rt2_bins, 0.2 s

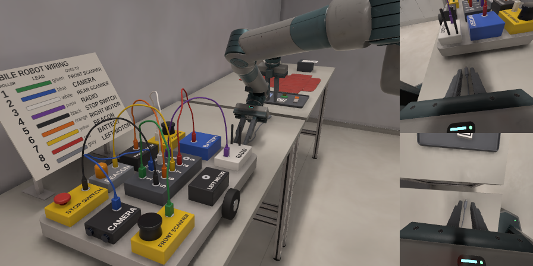R 705 -202 98, 5 -16 -98, -94 -33 0, 25. L 534 185 36, -32 72 -61, 91 40 0, 25. Base. Camera -218 1004 542, 71 -59 -39, -64 -77 0

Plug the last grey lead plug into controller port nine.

0 128 128 128 128 128 128 205 125 133 122 128 128 128 205 128 128 128
